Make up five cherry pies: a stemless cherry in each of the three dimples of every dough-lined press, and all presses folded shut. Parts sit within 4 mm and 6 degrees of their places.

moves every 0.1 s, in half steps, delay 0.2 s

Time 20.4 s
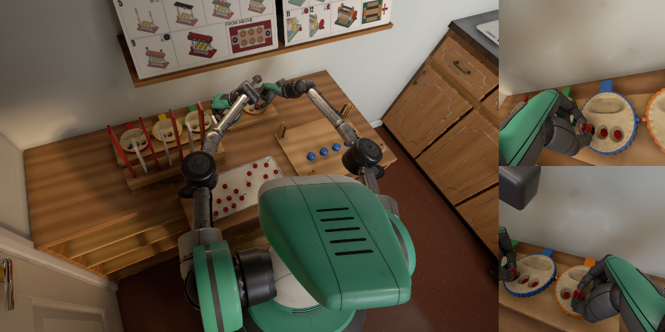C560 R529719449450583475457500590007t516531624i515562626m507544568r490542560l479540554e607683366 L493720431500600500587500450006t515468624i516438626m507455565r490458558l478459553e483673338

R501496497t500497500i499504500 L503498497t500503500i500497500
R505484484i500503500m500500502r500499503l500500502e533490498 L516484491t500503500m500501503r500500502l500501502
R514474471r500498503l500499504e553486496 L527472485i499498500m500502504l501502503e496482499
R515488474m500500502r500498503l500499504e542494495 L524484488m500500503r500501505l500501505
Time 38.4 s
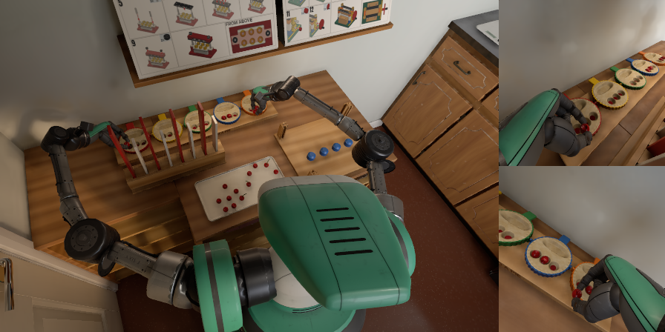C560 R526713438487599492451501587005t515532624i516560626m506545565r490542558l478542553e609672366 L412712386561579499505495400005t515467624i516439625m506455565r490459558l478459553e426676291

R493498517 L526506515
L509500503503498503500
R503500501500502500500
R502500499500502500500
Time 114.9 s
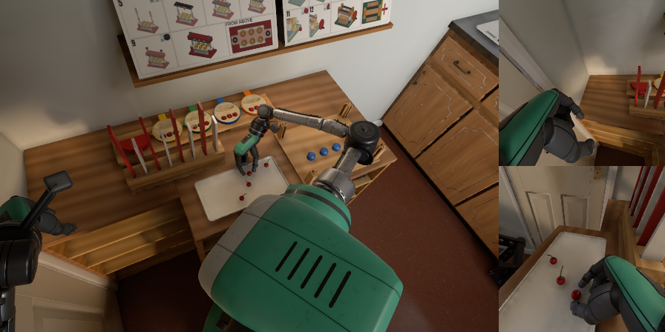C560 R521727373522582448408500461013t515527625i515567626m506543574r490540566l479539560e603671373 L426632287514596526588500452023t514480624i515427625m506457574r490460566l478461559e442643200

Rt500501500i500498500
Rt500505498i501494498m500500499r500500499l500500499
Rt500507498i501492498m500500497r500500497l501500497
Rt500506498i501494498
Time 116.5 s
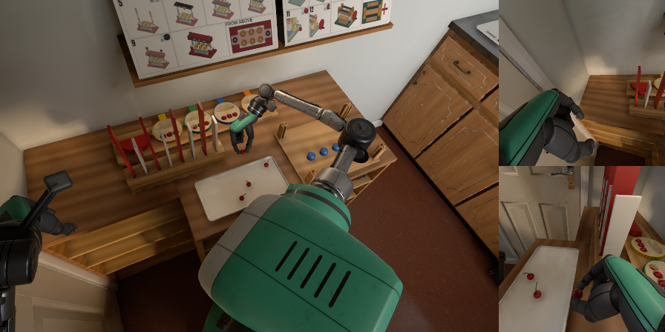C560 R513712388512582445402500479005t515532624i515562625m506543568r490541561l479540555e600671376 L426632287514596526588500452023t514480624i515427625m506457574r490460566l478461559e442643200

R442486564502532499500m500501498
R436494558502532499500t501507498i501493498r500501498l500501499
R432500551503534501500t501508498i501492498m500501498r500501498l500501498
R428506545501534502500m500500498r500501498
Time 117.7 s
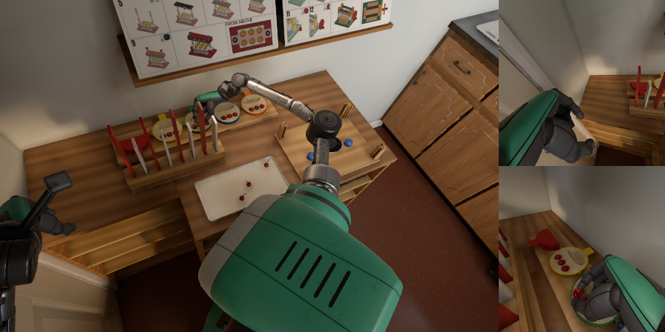C560 R471713417475582449410500544005t515533624i516561626m506544565r490542558l478541552e576675386 L426632287514596526588500452023t514480624i515427625m506457574r490460566l478461559e442643200

Rt500505499i500495499
Rt500504499m500500501r500499501l501500501
Rm500500502l501499502
R502502499r500499502
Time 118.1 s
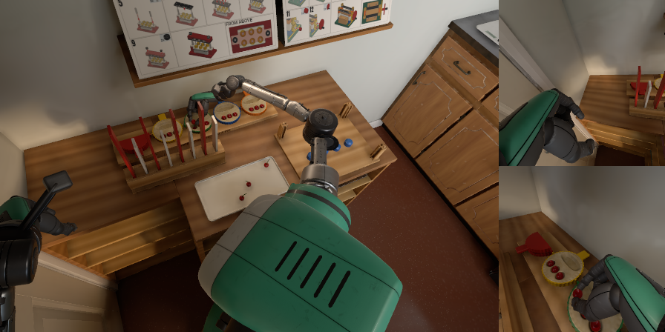C560 R467714419472582451413500550005t515533624i515562626m506544565r490542558l478541552e573675386 L426632287514596526588500452023t514480624i515427625m506457574r490460566l478461559e442643200

R503514501m500500502
R503524501t500504499i500496499m500500501
R503526501t500501500i500499500m500500499r500500499
R502518499t500499500i500501500m500500499
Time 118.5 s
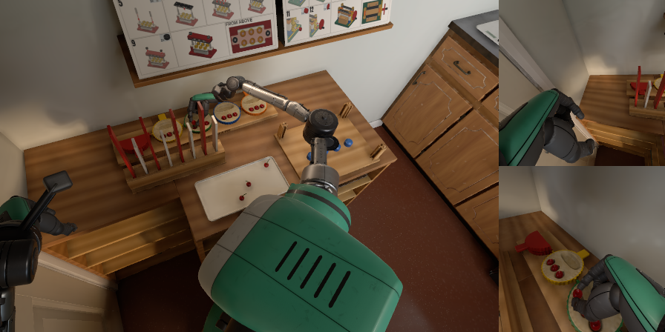C560 R467716419472583451413500550005t515533624i515562626m506544567r490541560l479540554e573675386 L426632287514596526588500452023t514480624i515427625m506457574r490460566l478461559e442643200

R500510500t500499500i500501500
R500504500t500498500i500502500
Rt500498500i499503500
R503496497499500498500t500495500i499505500m500500501r500500501
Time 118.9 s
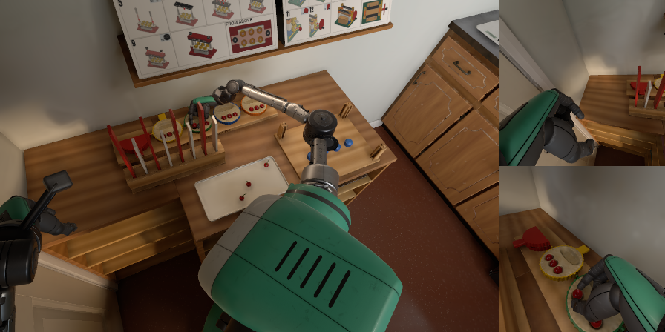C560 R468720419472583451413500550008t515531625i515563626m506544567r490541559l479540554e573676386 L426632287514596526588500452023t514480624i515427625m506457574r490460566l478461559e442643200

R514482491495500491500t500494500i500503500m500500502r500500502l500500502
R524472484491500484500t500497499i500502499m500500502
R519484488491500486500i500500499m500500502r500500502
R509508495t500501500m500500502r500500502l500500502
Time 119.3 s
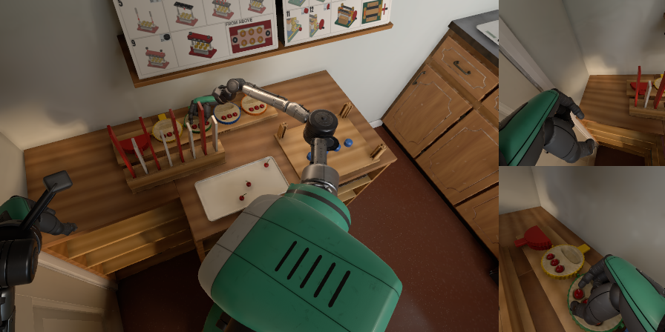C560 R469718418475582449413504550015t515526625i515567626m506544568r490541561l479540555e574675386 L426632287514596526588500452023t514480624i515427625m506457574r490460566l478461559e442643200

R502520499m500500502r500500502
R500514500m500500502r500500502l500500502
R500500500m500500502r500500502
R498488501502500499500m500500502l500500501
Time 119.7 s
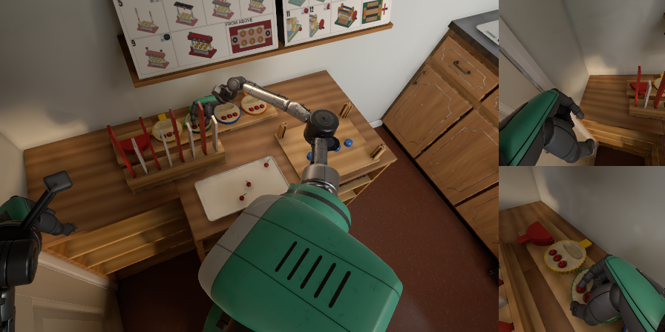C560 R471718417479582447414510550013t515527624i515566625m506544570r490541563l478540557e574675386 L426632287514596526588500452023t514480624i515427625m506457574r490460566l478461559e442643200

R486474502508494500500m500500502r500499502
R475464506515488502500t500497500i500503500m500500502l501500501
R466472506521480502500t500494500i500506500
R464486507528476502500t500494500l500499501
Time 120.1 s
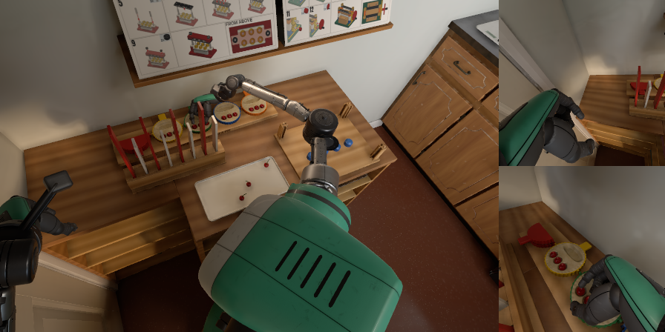C560 R470716417480583448413509549014t515527624i515567625m507544572r490541565l478540559e573675386 L426632287514596526588500452023t514480624i515427625m506457574r490460566l478461559e442643200

R464496505530474501500
R466498506530476503500
R466498506530476503500
R466498506532474503500l501500500
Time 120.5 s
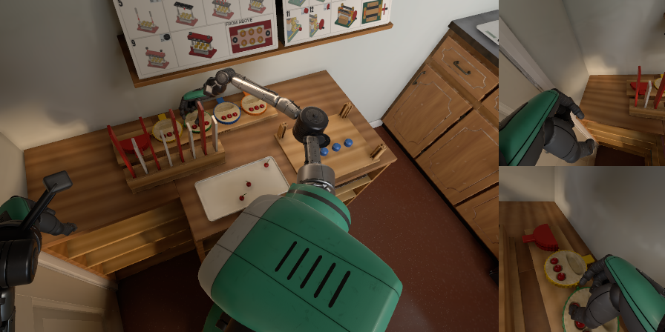C560 R463713419487592463406500533023t515521624i515573625m507544574r490540566l478539560e565674387 L426632287514596526588500452023t514480624i515427625m506457574r490460566l478461559e442643200

R466496504532474501500
R468498506532476503500
R468498506530476503500
R468500506530474503500
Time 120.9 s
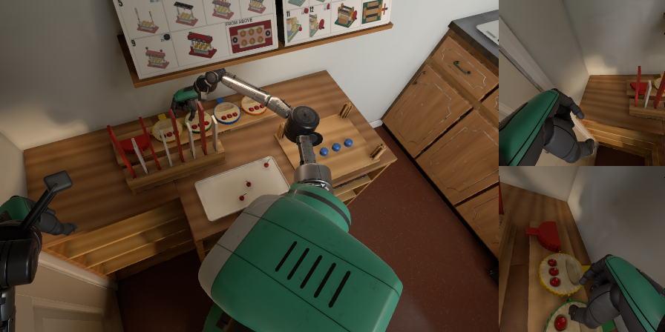C560 R456713421491598482401494515023t515520624i515573625m507544574r490540566l479539560e558674387 L426632287514596526588500452023t514480624i515427625m506457574r490460566l478461559e442643200

R468498504530474501500e470492497
R468500506530474501500e472492496
R468500506530474503500e474496496
R468500506530474503500
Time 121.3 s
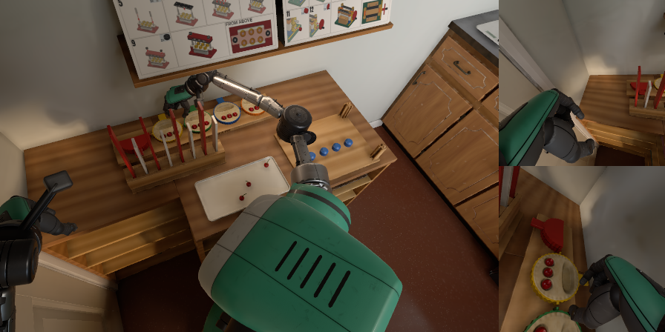C560 R449713423491600502401491495023t515520624i515573625m507544574r490540566l479539560e552674387 L426632287514596526588500452023t514480624i515427625m506457574r490460566l478461559e442643200

R468498506530476503500
R468502504532476503500
R468502506532474503500
R468500506530476501500
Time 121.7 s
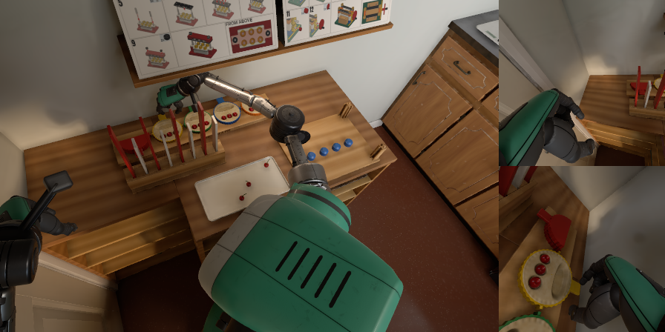C560 R443713425488597521403493476023t515520624i515573625m507544574r490540566l479539560e546673386 L426632287514596526588500452023t514480624i515427625m506457574r490460566l478461559e442643200

R469500508525480500500
R473500506520484502500
R482500503511490503500
R492498500504496501500
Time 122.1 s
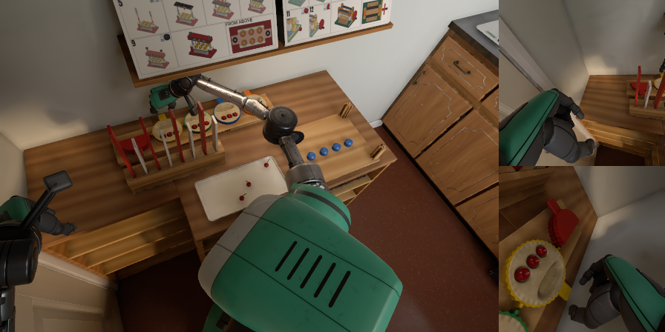C560 R436713427483591538409499460023t515520624i515573625m507544574r490540566l479539560e540673385 L426632287514596526588500452023t514480624i515427625m506457574r490460566l478461559e442643200

hold
R502498499
R502502499
R500516500
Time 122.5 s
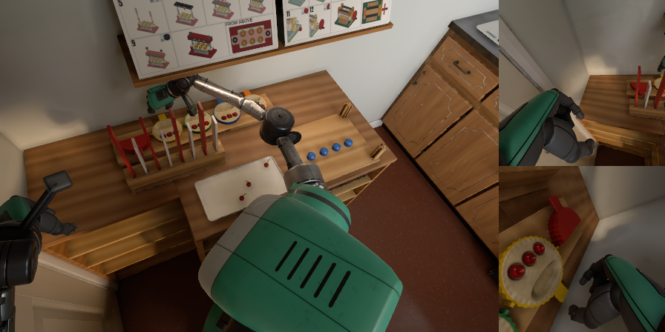C560 R434713428481590540410500457023t515520624i515573625m507544574r490540566l479539560e538674384 L426632287514596526588500452023t514480624i515427625m506457574r490460566l478461559e442643200

R498530501
R500540500
R502542499t500503500i500498500
R502534499t500509500i500492500
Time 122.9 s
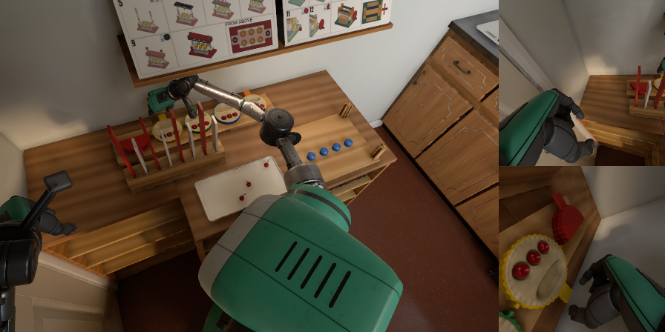C560 R434717428481590540410500457023t515520624i515573625m507544574r490540566l479539560e538675384 L426632287514596526588500452023t514480624i515427625m506457574r490460566l478461559e442643200

R500524500t500511500i500489500
R499512498t500503499i500497499
Rt501505498i501494498m500500497r500500497l500500498
Ri501495498
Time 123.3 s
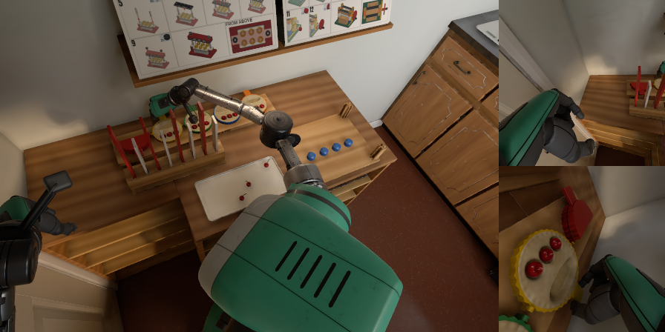C560 R434723428481590540410500457013t515527625i515568626m507544574r490540566l479539560e538678384 L426632287514596526588500452023t514480624i515427625m506457574r490460566l478461559e442643200

Rt501506499i501494499m500500497r500500497l501500497
Rm500500497r500500497
Rm500500497r500500497l501500497
R500498500m500500497r500500497
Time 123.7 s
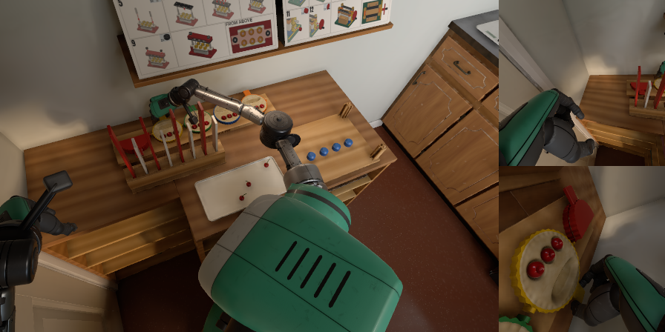C560 R434723428481590540410500457013t515528624i515567625m507544570r490540563l479539557e538678384 L426632287514596526588500452023t514480624i515427625m506457574r490460566l478461559e442643200

R500486500
R502470499498500501500m500500497r499501498l500501498e501482502
R505448494489500497500
R508434487477498493500
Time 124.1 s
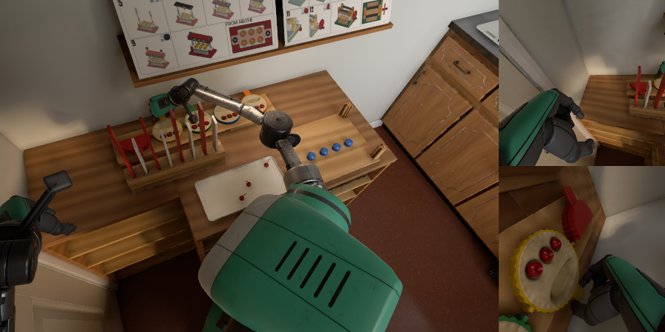C560 R434722428481590540410500457013t515528624i515567625m507544567r491540560l479539554e538678384 L426632287514596526588500452023t514480624i515427625m506457574r490460566l478461559e442643200

R511438480467498489500t501506499r500501499l500501499
R513448475464498486500
R518456465462498487500
R524462455462500485500r500501499
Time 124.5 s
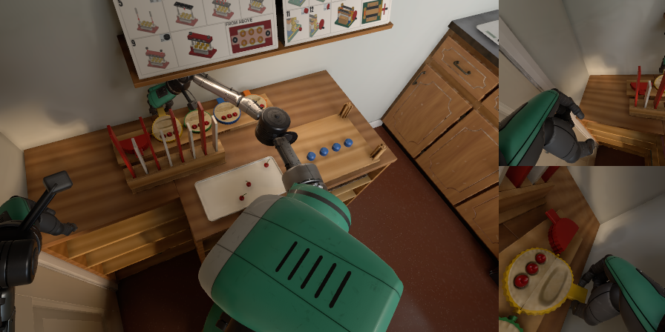C560 R436711424485596524410497456012t515528624i515567625m507544565r490541558l479541553e534673383 L426632287514596526588500452023t514480624i515427625m506457574r490460566l478461559e442643200

R532476440461500483500
R535492430462500480500
R534512433464500480500
R528530443466500477500
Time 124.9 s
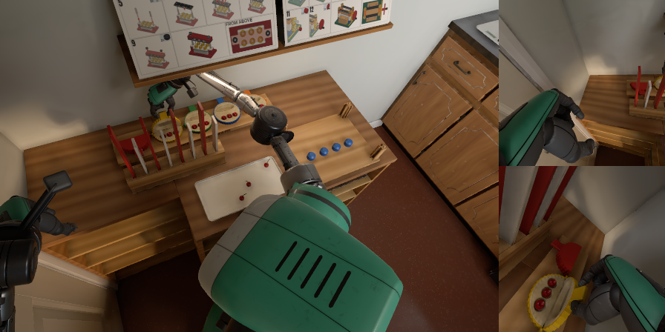C560 R441704413495600497410495457012t515528624i515567625m507544565r490542557l479541552e531670381 L426632287514596526588500452023t514480624i515427625m506457574r490460566l478461559e442643200

R523544453468500478500e494516500
R517552461473498479500
R513548473483498486500
R507542483491498492500
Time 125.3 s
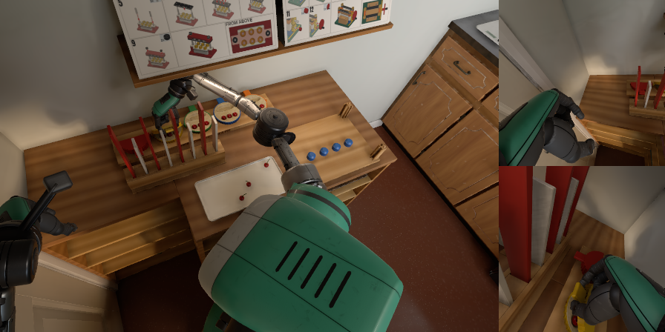C560 R447711401510596474410498457013t515528624i515567625m507544565r490542557l479541552e533673382 L426632287514596526588500452023t514480624i515427625m506457574r490460566l478461559e442643200

R504530492
R503522495497500499500
R501516497
R501512497t501505499i501496499
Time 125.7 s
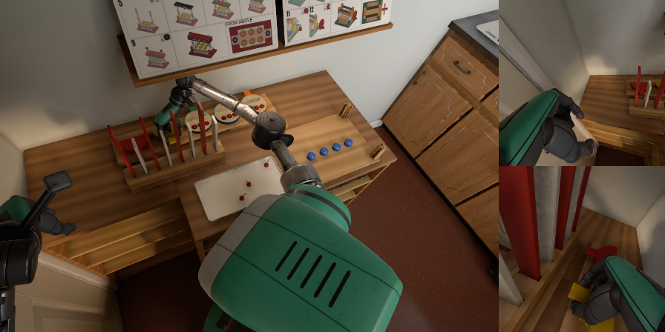C560 R449719397515594469410500456013t515528624i515567625m507544565r490542557l479541552e532677381 L426632287514596526588500452023t514480624i515427625m506457574r490460566l478461559e442643200

Rt500502500i500499500
Rt500499500i500501500
Rt500499500i500501500
R500496500t500498500i500502500
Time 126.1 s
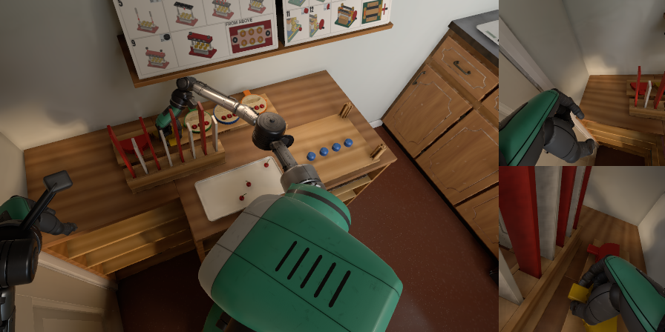C560 R449721397515593468410500457014t515527625i515567625m507544565r490542557l479541552e532678382 L426632287514596526588500452023t514480624i515427625m506457574r490460566l478461559e442643200

R500488500t500498500i500502500
R501476502t500495500i500504500m500500501r500500501l500500501
R502464506503500501500m500499505r500500502
R505460515508500504500m500500506r500499506l501497503
R513470529513500507500i500501500m499500506l501497504
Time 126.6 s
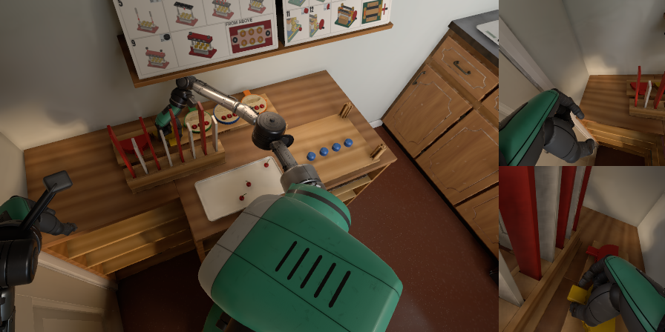C560 R449719397515593468410500456018t515524625i515570625m507544565r490542558l479541552e532677382 L426632287514596526588500452023t514480624i515427625m506457574r490460566l478461559e442643200

R520488544518500509500m499500504
R525496553524500511500m500500503r500500502
R526496557529500514500r500500502l500500501e549488516
R529496558532500515500l500500501
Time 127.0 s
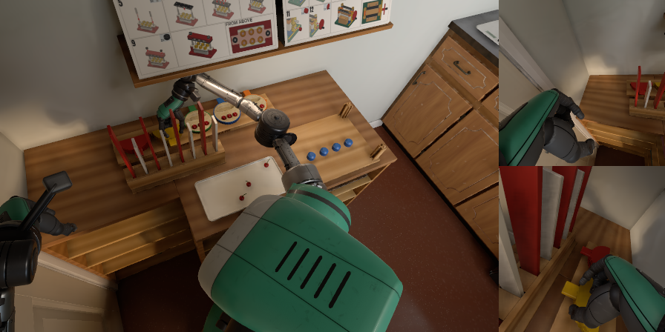C560 R451713403511596476410500457022t515521625i515573625m506543572r490541563l479538557e535675383 L426632287514596526588500452023t514480624i515427625m506457574r490460566l478461559e442643200

R528498556533500517500r500500502l500500501
R527498554533500517500l500501501
R527498554532500515500
R526498550532500515500l500501501
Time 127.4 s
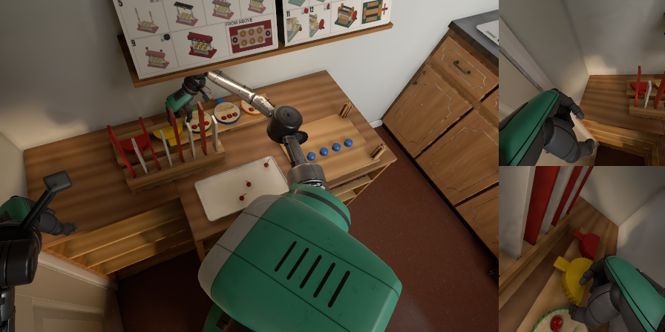C560 R456713415501600497410500457022t515521625i515573625m507544574r490541565l479538558e545673386 L426632287514596526588500452023t514480624i515427625m506457574r490460566l478461559e442643200

R525500547530500516500
R524502543530500516500
R521502542528500514500
R519500534523500512500
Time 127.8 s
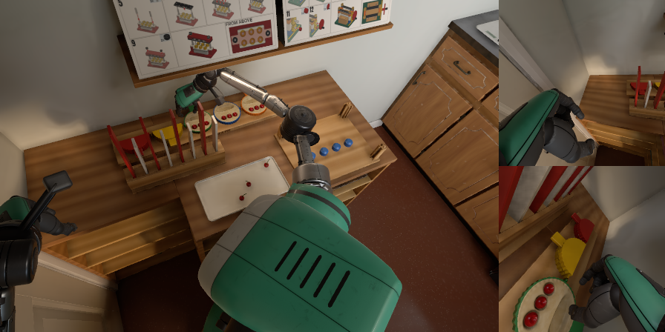C560 R461713427491598520410500457022t515521625i515573625m507544574r490541566l479539559e556674387 L426632287514596526588500452023t514480624i515427625m506457574r490460566l478461559e442643200

R515500529517500507500
R507500517510500505500
hold
hold
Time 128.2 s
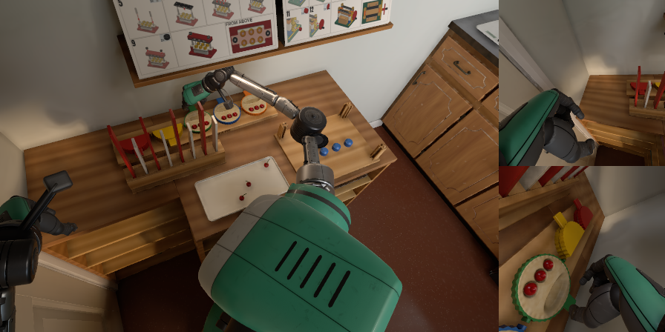C560 R465713435483592536410500457022t515521625i515573625m507544574r490541566l479539559e564675387 L426632287514596526588500452023t514480624i515427625m506457574r490460566l478461559e442643200

hold
R492512513
R484526528
R482542531
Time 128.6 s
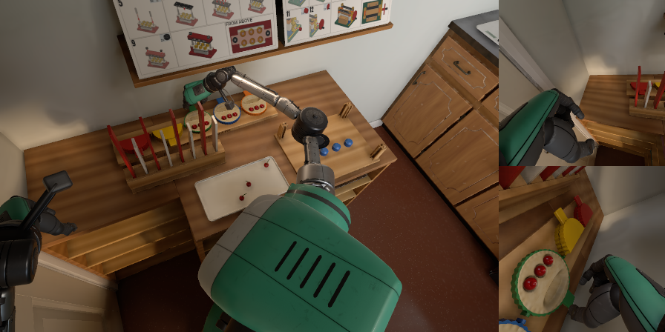C560 R465713436482591537410500457022t515521625i515573625m507544574r490541566l479539559e565675387 L426632287514596526588500452023t514480624i515427625m506457574r490460566l478461559e442643200

R486544523t500503500i500498500e469508501
R493538513t500509500i500493500e485504498
R499522504t500511500i500489500
R501512497t500504499i500497499r500500499
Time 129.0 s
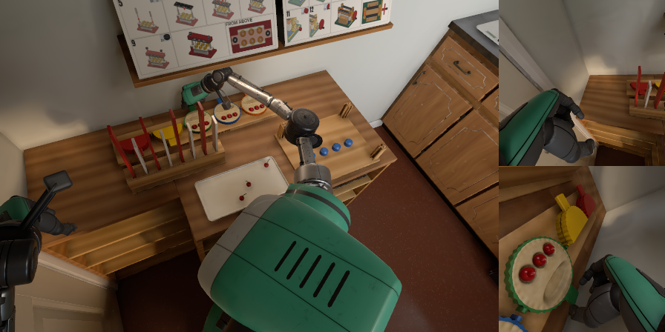C560 R462720441483591537410500457022t515521625i515573625m507544574r490541566l479539559e558677387 L426632287514596526588500452023t514480624i515427625m506457574r490460566l478461559e442643200

Rt501506498i501495498m500500497r500500497l500500498
Rl501500497
R500500500t502507498i501494499m500500497r500500497
Rt502507499m500500497r500500497l501501498
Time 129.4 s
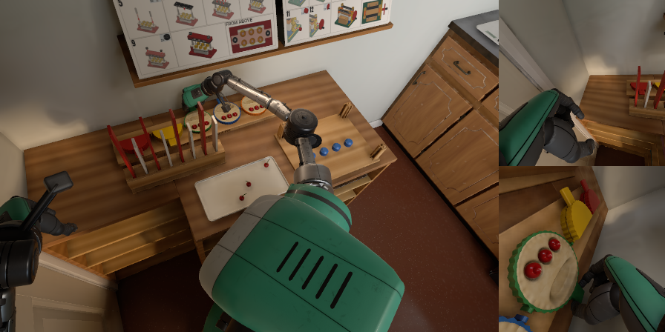C560 R462723441482591537410500457013t514527624i515567625m507544573r490541565l478539559e558677387 L426632287514596526588500452023t514480624i515427625m506457574r490460566l478461559e442643200

Rm500500497l500500498
R499498498m500500497r500500497l500500498
R499486498
R499470498m500500497r499501497l500501498
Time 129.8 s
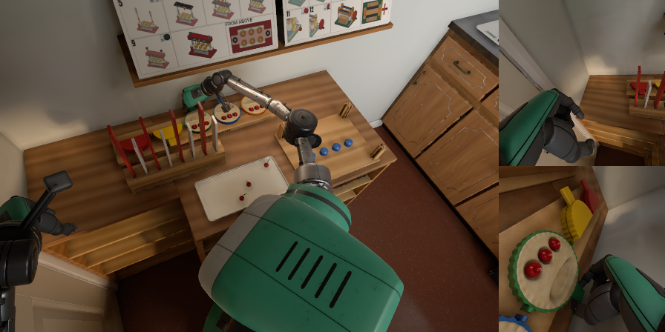C560 R462723442482591537410500457012t514528624i516567625m507544569r491541561l479540555e558677387 L426632287514596526588500452023t514480624i515427625m506457574r490460566l478461559e442643200

R503450491503500501500
R509440481508500504500
R518434463510500505500
R526438448510500505500
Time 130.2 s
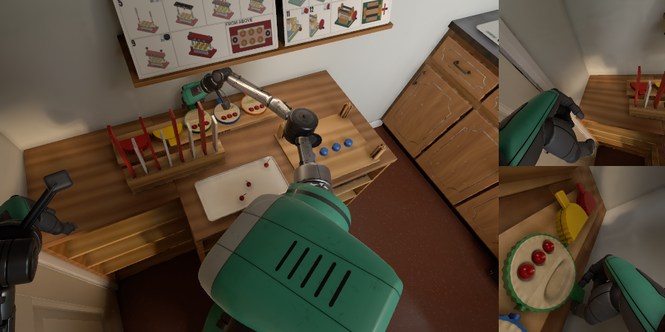C560 R462718441482591538410500457013t515527624i516566625m507544565r490541558l479540553e558676387 L426632288514596526588500452023t514480624i515427625m506457574r490460566l478461559e442643200

R535452430510500505500
R539470423508498506500
R536490426497498499500
R528504437482500491500
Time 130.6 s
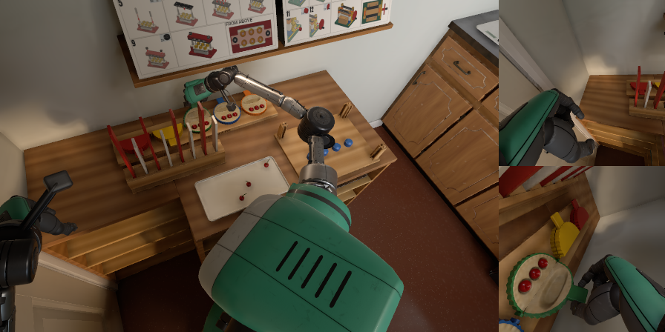C560 R467706432479587545410500457013t515527624i516566625m507544565r490541558l478540553e572673386 L426632287514596526588500452023t514480624i515427625m506457574r490460566l478461559e442643200

R524518449472500486500
R520526456466500484500
R516536464465500482500
R512542471466500484500
